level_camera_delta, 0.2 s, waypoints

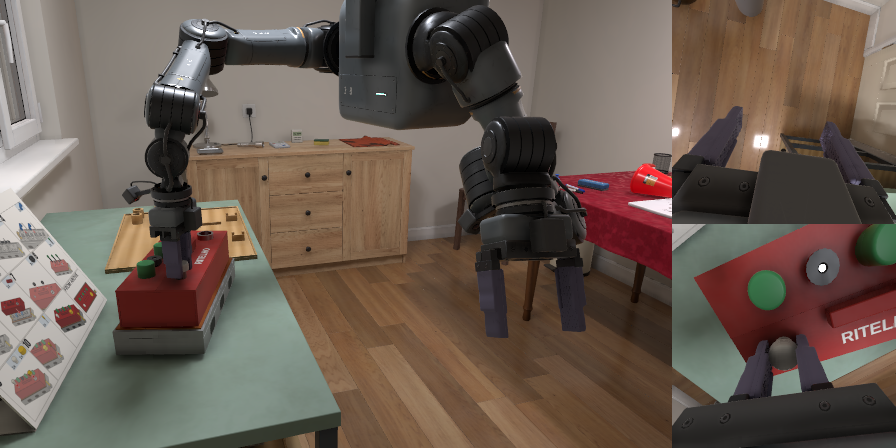R -288 366 872, 0 100 1, 14 -1 99, 30. L 229 284 516, 5 90 -44, -95 -9 -29, 94. Base. Camera 511, 0 31 95, 100 -1 0

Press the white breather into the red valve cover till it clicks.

R500497499500500500512 L499500500 B500500500
